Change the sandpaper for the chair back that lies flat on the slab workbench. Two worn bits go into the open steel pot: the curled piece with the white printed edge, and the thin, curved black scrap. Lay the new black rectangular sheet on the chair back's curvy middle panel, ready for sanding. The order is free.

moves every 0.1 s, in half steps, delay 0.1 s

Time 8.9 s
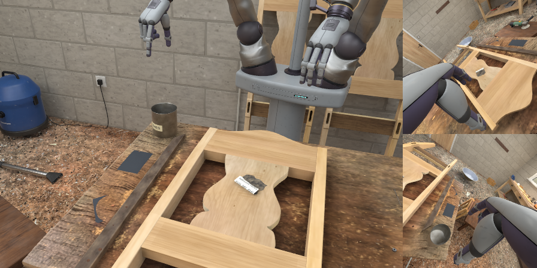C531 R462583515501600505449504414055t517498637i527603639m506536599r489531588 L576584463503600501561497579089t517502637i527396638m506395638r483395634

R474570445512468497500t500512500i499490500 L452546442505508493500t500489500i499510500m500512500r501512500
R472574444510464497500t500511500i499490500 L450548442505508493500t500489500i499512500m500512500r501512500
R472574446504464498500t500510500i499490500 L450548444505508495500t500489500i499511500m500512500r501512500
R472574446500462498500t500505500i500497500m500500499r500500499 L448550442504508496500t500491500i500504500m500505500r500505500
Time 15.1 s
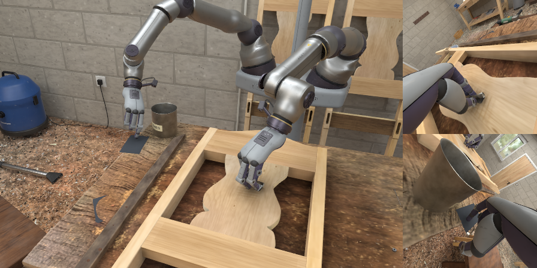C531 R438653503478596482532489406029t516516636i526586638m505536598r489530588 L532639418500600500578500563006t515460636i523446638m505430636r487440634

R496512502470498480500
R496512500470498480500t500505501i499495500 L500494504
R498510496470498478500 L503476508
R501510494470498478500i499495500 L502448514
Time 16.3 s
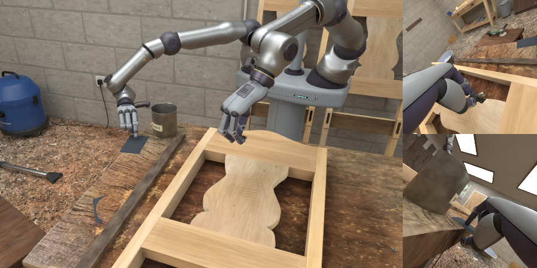C531 R439656499518567428514425435009t517528637i524572638m505536598r489530588 L520615440502600502583497555005t515460636i523446638m506430636r488441634

R500498496t500505500i500494500 L434486583502514500500
R501496494t500506500i500494500 L436486581500512500500
Rt500506500i500494500 L436486579500512500500
R500498496t500506500i500494500 L446488568500510500500
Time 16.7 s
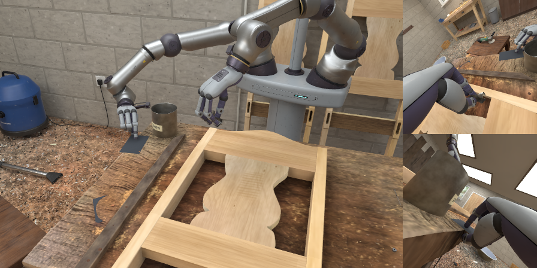C531 R439656498519565427514424436000t517535637i524564638m505536598r489530588 L506612458502600502588497547005t515460636i523446638m506430636r487441634

R500498496t499507499i499493499 L458490551500506502500
R503498494t499507499i499492499 L476494529500504502500
R502498496t499508499i499492498 L490498513
R500498498i499495498 L498500502
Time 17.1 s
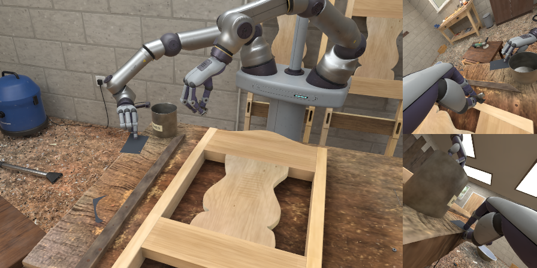C531 R439655497518565427514424436000t517539638i523558639m505537599r489530588 L497610470502600502591498542005t515460636i523446638m506430636r487441634

R500498500t499508499i500498499
R500490502t499509499
R500474502t499510499i500499500
R500454500t500508498i500496499
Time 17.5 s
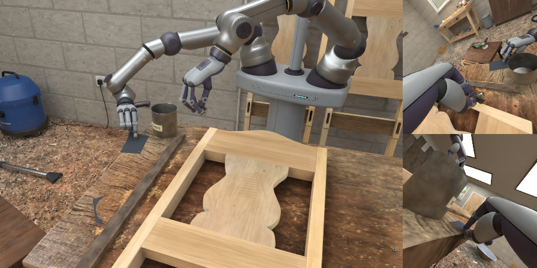C531 R439653497518565427514424436000t517541639i523558639m505538599r489530588 L496610470502600502591498541005t515460636i523446638m506430636r487441634

R496432500t500512496i499491497m500498496r500500497
R488418503500502498500t500513495i499489496m500498495r500498495
R477410503502506496500m500498495
R468410502503510494500i499490496m500498495r500499495
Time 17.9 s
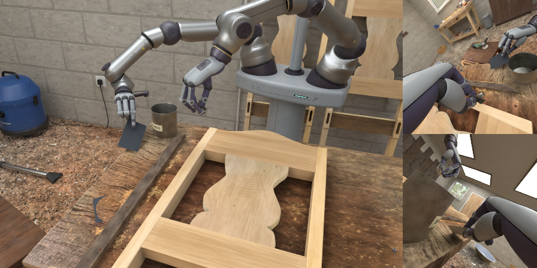C531 R437638498518565427512424436000t518543638i523557639m505537598r489529584 L496610470502600502591498542005t515460636i523446638m506430636r488441634

R459408503503514492500i499489496m500498495r500499495
R459420505503514492500t500514496m500498495r500499495
R469438504502510496500m500498495r500499495
R482464502500506498500i499489496m500498495r500499495
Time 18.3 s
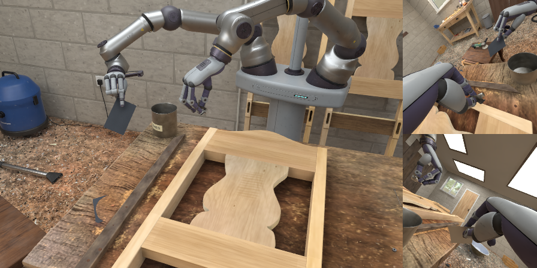C531 R430621498515566427503425433000t517543638i523557639m505537597r489528579 L496609470502600502591498542005t515460636i523446638m506430636r488441634

R492484501t500515495i499488495m500498495r500499495
Rm500498495r500500496
Rt500516495m500498495r500500497
Ri499487495m500498495r500501497
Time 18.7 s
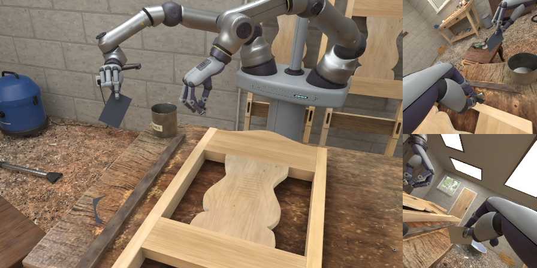C531 R427617499514566426501426433000t517544638i523557639m506536595r489527572 L496610470502600502591498542005t515460636i523446638m506430636r488441634

Rm500498495
Rt500516495i499486495m500498495 L498500504
Rt500517494m500498495 L483500522500502500500
Ri499486494m500498495 L465500544500506500500
Rt501518494i499485494 L450500565498508500500
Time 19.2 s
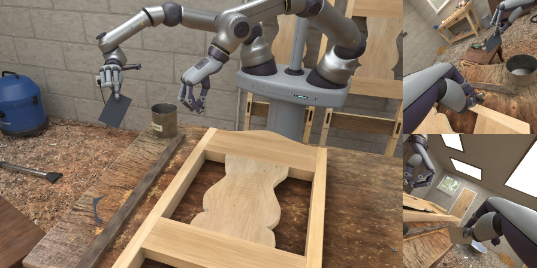C531 R427617499514566426501426433000t517543638i523556639m506535593r489528570 L493609474502600502592498540005t515460636i523446638m505430636r487441634

Rm500498495 L441498578498510502500
Rt501519494 L438498581498510504500i499511496
Rm500498495 L436500581498510504500
Ri499484493 L438504581497508506500r500501500
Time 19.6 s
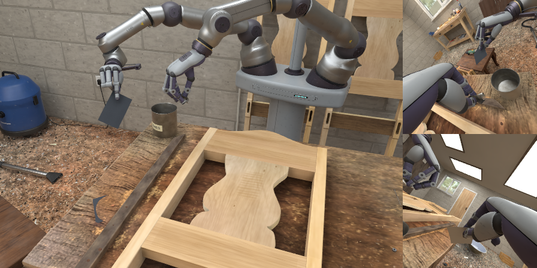C531 R427617499514566426501426433000t517543638i523557639m506535592r489528570 L481609489500600500594500534005t516460636i523446638m505430636r488441634

R498500500t501520493m500498495 L438510579499508506500t503485495m500501500
Ri499483493 L448526566500506504500
Rm500498495 L462544548498504504500
Rt501520493i499482493 L478558532
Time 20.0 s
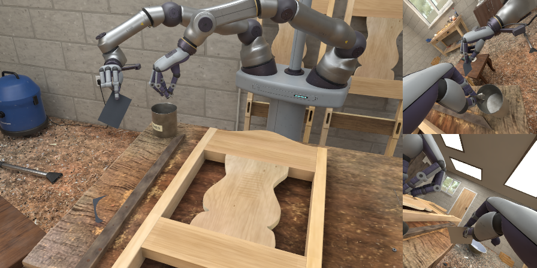C531 R427617498514566426501426433000t517544638i523557639m506534591r489528570 L469613504498600499596503529005t516460636i523446638m505431636r488441634

Rm500499495 L488564519500502502500
Rt501521492i498482492 L495558507502502502500
Rm500499495 L498544502
Ri498481492m500499495 L500524498t502491497i500504498r500497500
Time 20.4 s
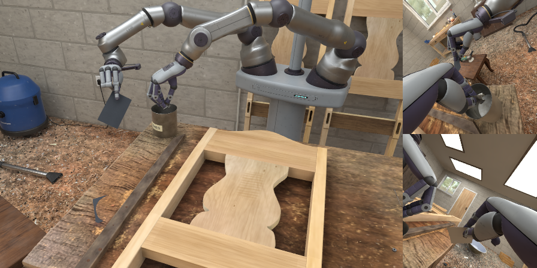C531 R427617498514566426501426433000t517544638i523556639m505534589r489528570 L466626508496600499596504528005t516460636i523446638m505431636r488441634

Lt501501500i501491501m500498501r499491500
Rm500499495 Lt501508501i501485501m500498502r499489500
Rt502522492 Lt501511501i502483499
Lt500508501i501489499m500499501r499494500
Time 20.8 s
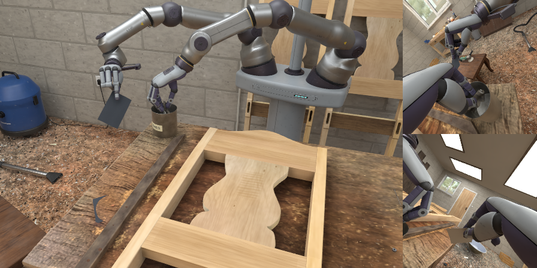C531 R427617498514566426501425433000t516544638i523556638m505534589r489528570 L466627508496600499596504528018t516466637i524432639m505429638r487431634

Rm500499495 Li500496499
hold
hold
hold
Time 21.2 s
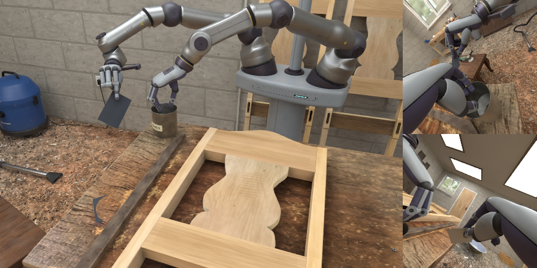C531 R427617498514566426501425433000t516544638i523556638m505534588r489528570 L466627508496600499596504528024t516469637i524428638m505429638r486428634

Rm500499495
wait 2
Rm500499495 L502496500
L506482501
R504498496 L514462502
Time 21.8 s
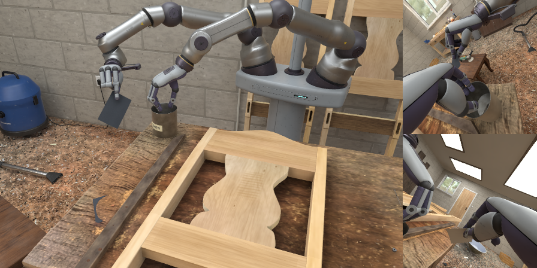C531 R427617498514566426501425433000t516544638i523555638m506534588r489528570 L467626508496600499596505528024t516469637i524429638m505429638r486427634

R522494480500502496500m500499495 L526436501
R543488463499502492500 L536416500500500498500
R563482445497504490500 L553410496500498496500
R574478434497504488500m500499495 L565418492501498494500
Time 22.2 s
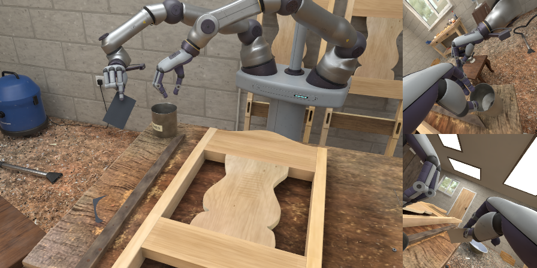C531 R434615493515565426497425434000t516544638i523555638m505534587r489528570 L473612508496600499596504528024t516469637i524429638m505428638r486427634

R583478429497504488500 L580430485501496492500
R581482429497504490500 L591446478501494492500
R581484429497504490500m500499495 L600464473501492490500
R581488429497504488500 L602476470501490490500
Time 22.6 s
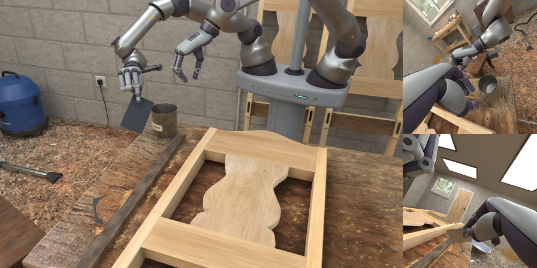C531 R453610476519562424487425436000t516544638i523555638m505534586r489528570 L494598504502600499595498532024t516469637i524429638m506428638r486427634

R583492427497502488500 L604482470501490490500
R583498427499502488500m500499495 L604484470501490492500
R583500427499504488500 L606486468501490494500
R581504429497504488500 L606486468501488494500
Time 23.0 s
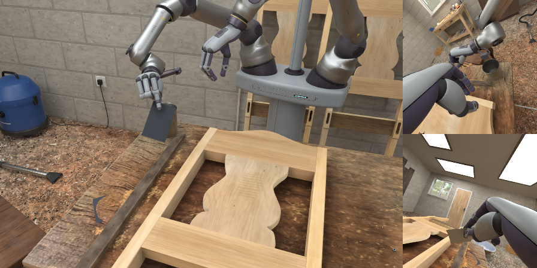C531 R472609460523560423479426436000t516544638i523555638m505534586r489528570 L517594497507600500592494539024t516469637i524429638m506428638r486427634

R581506427497504488500m500499495 L604486468500486496500
R581504429497504488500 L602484470500486496500
R583504427499504488500 L606484468500486498500
R581506429499504490500m500499495 L604486470500484500500
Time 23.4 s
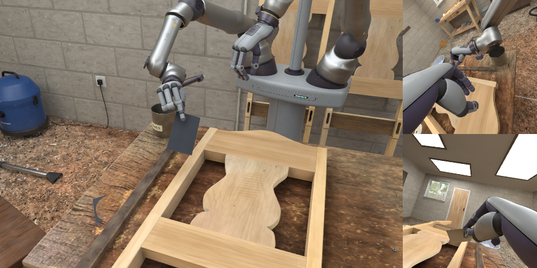C531 R490610445526557422470428438000t516544638i523555638m505534585r489528570 L540591490509600501587492549024t516469637i524429638m505428638r486427634

R583504427499504492500 L606486468500482500500
R581506429499506492500 L604486470500482502500
R583506427499506492500m500499495 L606486468500480502500
R581506429499506494500 L604486470500480504500
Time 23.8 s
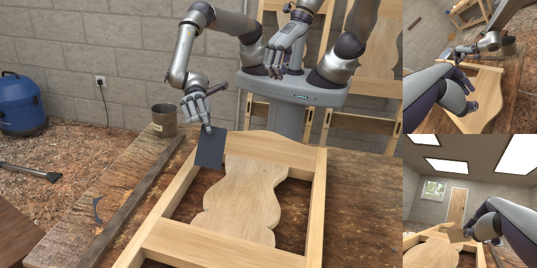C531 R508611429527555421463430439000t515544638i523555638m506534585r489528570 L563588484507600502579493560024t516469637i524429638m506428638r486427634

R579506431499504494500 L606484468500478504500
R574512434496504496500 L606484470498476504500
R549530455496504496500 L600486471498476504500
R527548477 L596486473497476506500
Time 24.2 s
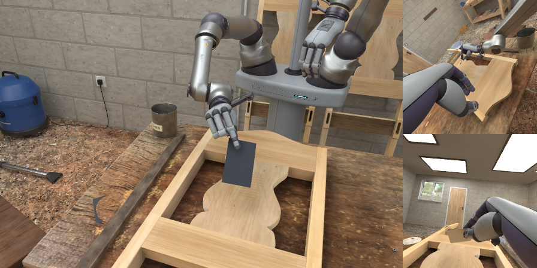C531 R522613417527553420459431441000t515544638i523555638m505534585r489528570 L583585478503600502570497572024t516469637i524429638m506428638r486427634

R509554491 L579490477496480504500
R502548496 L556492484496486502500
R498538500 L527496491
R500528502t503521493m500499496 L508498497500498500500
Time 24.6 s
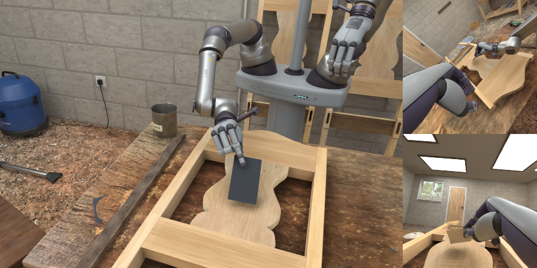C531 R524624415527553419458431441000t515544638i523555638m506534585r489528570 L598583474499600500560501580024t516469637i524429638m506428638r486427634

R500518502t502514495i499490496m500499500r500500504
R500504502t502499498i501507501m500500507r500501510
R503500508t501489499i501510499m500502512r500501510
R506500517t501487499i502515500m500503511r500502510
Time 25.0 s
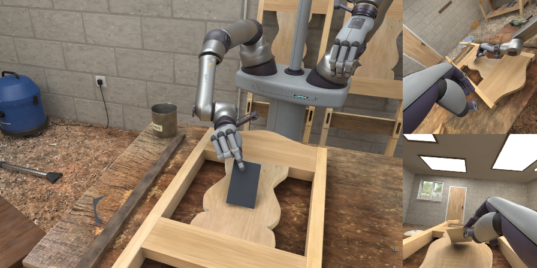C531 R525627416527552419458431441000t518542637i523560639m506533589r489529579 L598583474500600500560500580024t516469637i524429638m505428638r486427634

R509500527m500503508r500502509
R512500536t499496500i500505500
R515502540m500501502r500501504
R515504540
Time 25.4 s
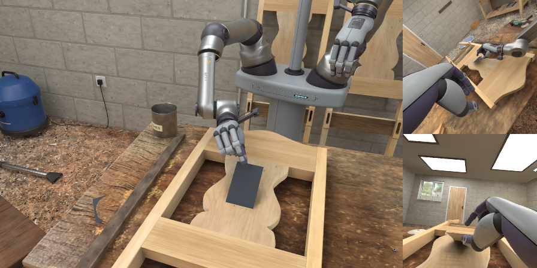C531 R527627423527552419458431441005t517532637i524570638m506536598r489530588 L598583474500600500560500580024t516469637i524429638m506428638r486427634

R512504532
R509504523500500500500
R505502513
hold
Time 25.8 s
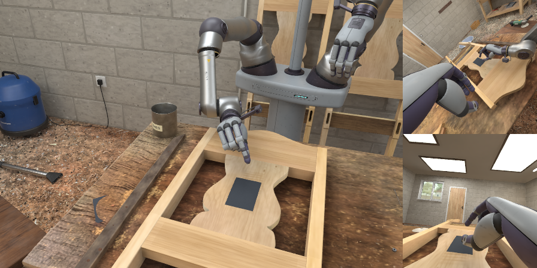C531 R529628428526552419458431441005t517532637i524570638m506537598r489531588 L598583474500600500560500580024t516469637i524429638m506428638r486427634

R500500500
hold
R500496500t500498500i500502500
R495480507498496498500
R486464513496492496500
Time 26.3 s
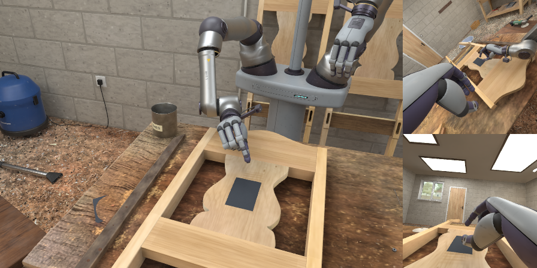C531 R529627428527552419458431441006t516531637i524571638m506537598r489531588 L598583474500600500560500580024t516469637i524429638m505428638r486427634

R464466516493482491500
R444478518493470491500
R427492520498466496500
R420500517508464503500
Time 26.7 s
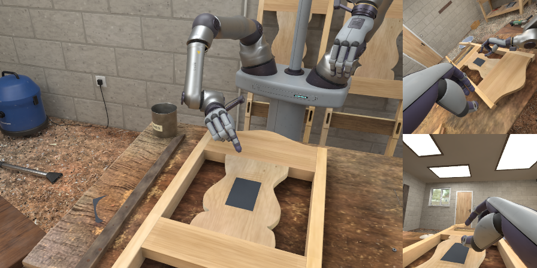C531 R521621432542547422465430438008t516530637i524572638m506537598r489531588 L598583474500600500560500580024t516469637i524429638m506428638r486427634

R422504515517470508500
R424504515527478513500
R430502514532486516500
R436502511534494516500
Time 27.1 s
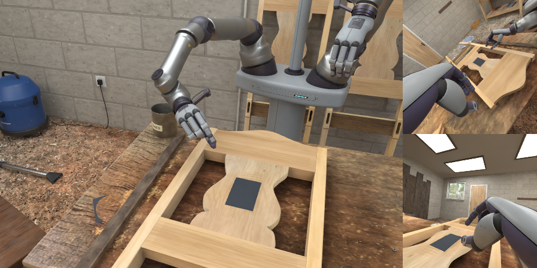C531 R504622436553560439483438424008t516530637i524572638m506537598r489531588 L598583474500600500560500580024t516469637i524429638m506428638r486427634

R442502511537502514500
R446504512537506514500
R446504510535512514500
R451508508535516514500
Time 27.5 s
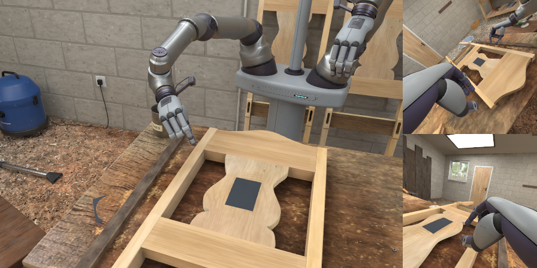C531 R490623439544580458486460409008t516530637i524572638m506537598r489531588 L598583474500600500560500580024t516469637i524429638m506428638r486427634

R452508511533518514500
R454508511531520514500
R454510511528524515500
R455514509526526517500
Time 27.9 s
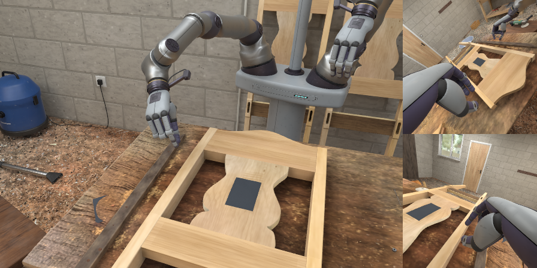C531 R480625442532590470477477405008t516530637i524572638m505537598r489531588 L598583474500600500560500580024t516469637i524429638m505428638r486427634

R453516509524526517500
R450518510522528519500
R450518510520528520500
R450518510518528520500
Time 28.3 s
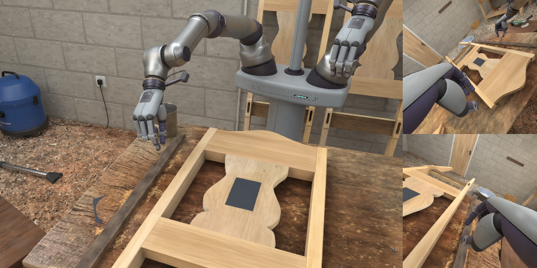C531 R468628444515597481460488409008t516530637i524572638m505537598r489531588 L598583474500600500560500580024t516469637i524429638m505428638r486427634

R446522514516528520500
R444520514512528521500
R452518511506522519500
R467516508502514514500
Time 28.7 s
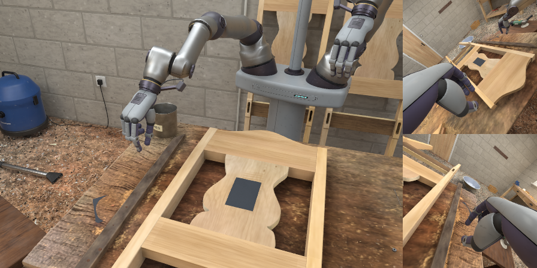C531 R455631447496599489443489419008t516530637i524572638m505537598r489531588 L598583474500600500560500580024t516469637i524429638m505428638r486427634

R483510506501506508500
R494504501
hold
R500504500
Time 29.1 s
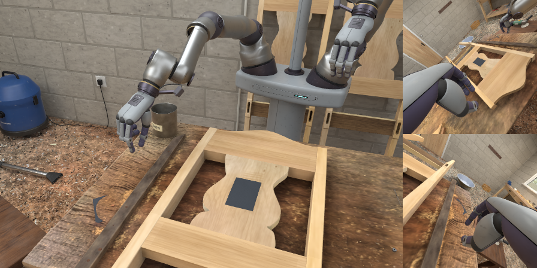C531 R452632448493599489441487420008t516530637i524572638m506537598r489531588 L598583474500600500560500580024t516469637i524429638m506428638r486427634

hold
hold
Rt505502500i500505501m500500501
Rt530514497i502526501m500508517r500503509
Rt551536484i506559490m500556543r498528537
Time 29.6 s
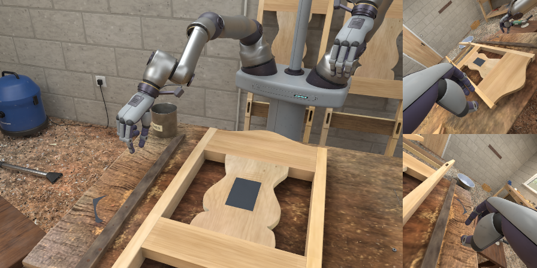C531 R452633448493599490441487420009t527533637i525581639m506538603r489531590 L598583474500600500560500580024t516469637i524429638m505428638r486427634

Rt549554466i507569476m500601531r493583544
Rt522563454i506552473m500612497r490613514
Rt492553458i503526480r491596481
Rt484530476i501510491
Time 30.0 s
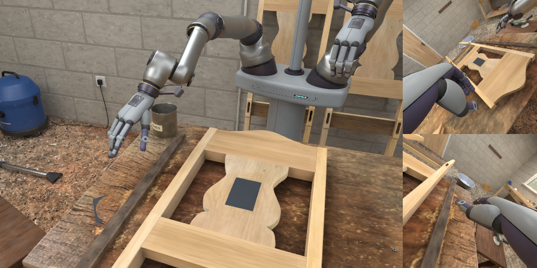C531 R452633448493599490441487420034t574603589i533651613m505655625r480642623 L598583474500600500560500580024t516469637i524429638m505428638r486427634

Rt488511493i501507492m500511489
Rt495502500m500509490r499506493
R500514498t498501500
R501542492498500502500i500502497
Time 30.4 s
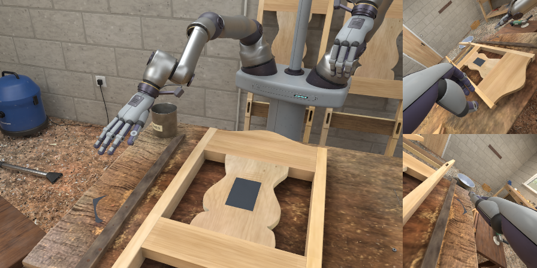C531 R452633448493599490441487420033t562614582i533658606m505668613r478659607 L598583474500600500560500580024t516469637i524429638m506428638r486427634

R502570484494500503500m500501499
R502592480488498501500
R505594478486494498500t501499500
R502588482486494496500
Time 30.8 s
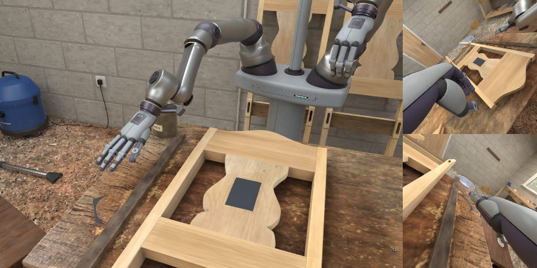C531 R453651444492598483443482420034t561615581i534660604m505670611r478660606 L598583474500600500560500580024t516469637i524429638m505428638r486427634

R502570486488496497500t500500501
R499550492
R499534492
R497530494498500500500
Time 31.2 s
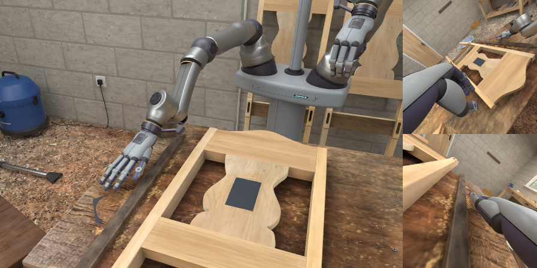C531 R453662442494597478444479420034t562614582i534660604m506670611r478660606 L598583474500600500560500580024t516469637i524429638m506428638r486427634

R496528496
R496522498498500500500
R498514498
Rr500499502
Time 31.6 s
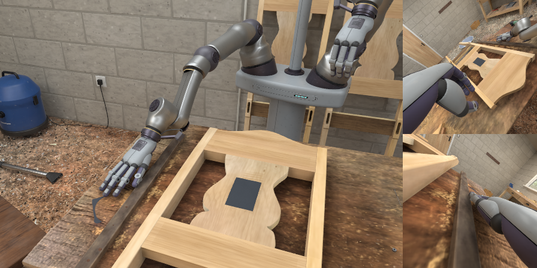C531 R452667440494597476444476421035t561614582i534660604m506671609r478661605 L598583474500600500560500580024t516469637i524429638m506428638r486427634

Rm500499502r500499502
hold
Rm500498503r500499501
hold
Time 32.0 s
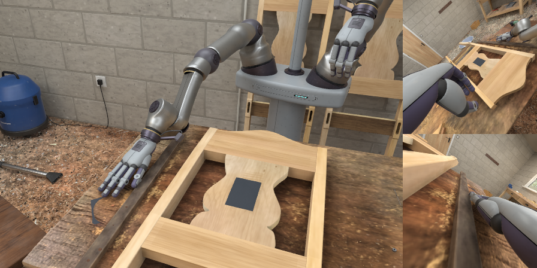C531 R452667440493597475444476421035t561614582i534660604m506671610r478661606 L598583474500600500560500580024t516469637i524429638m505428638r486427634

R501504512506500497500m500497504
R495498526509500493500m500496504
R488494537513500491500
R485494543515500490500m500497503
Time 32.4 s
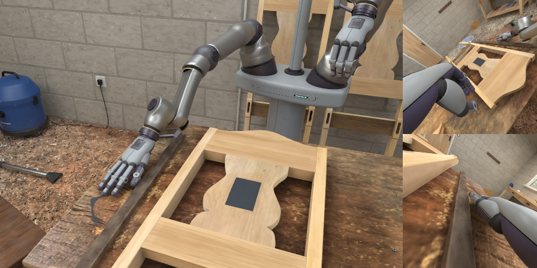C531 R451666443495597478444479420035t561614582i534660604m506671610r478661605 L598583474500600500560500580024t516469637i524429638m505428638r486427634

R487494541516500488500m500498502
R487494539516500488500m500497503
R493498529513500489500m500497504r500499502
R502502514m500497504
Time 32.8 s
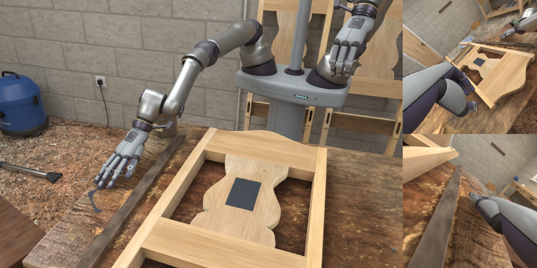C531 R447664451500599485443488419035t561614582i534660604m506672608r478661605 L598583474500600500560500580024t516469637i524429638m505428638r486427634

R505504509506500497500
R505506507m500495506r500497503
Rm500495507r500496504
Rm500494507r500497503
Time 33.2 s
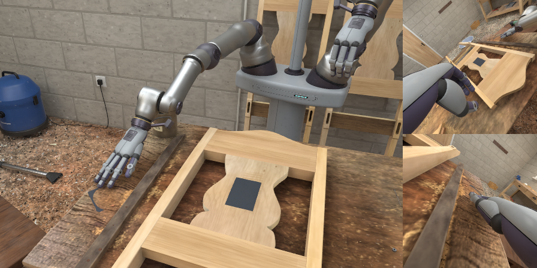C531 R447663451501599487443490418035t561614582i534660604m505672608r478661605 L598583474500600500560500580024t516469637i524429638m506428638r486427634

Rm500494508
R505508507m500494507
hold
Rm500496505
